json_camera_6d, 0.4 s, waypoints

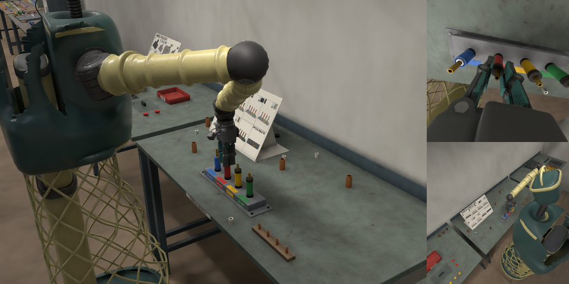R 54 69 1805, 5 90 43, 38 38 -84, 24. Base. Camera 957, -5 -90 -43
{"arm": {"position": [0.054, 0.069, 1.805], "rotation": [0.924, -0.205, 0.323, 0.379, 0.378, -0.845], "gripper": 0.024}, "base": [0.000, 0.000, 0.000]}

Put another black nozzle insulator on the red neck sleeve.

{"arm": {"position": [0.053, 0.069, 1.805], "rotation": [0.924, -0.205, 0.323, 0.379, 0.377, -0.845], "gripper": 0.040}, "base": [0.000, 0.000, 0.000]}
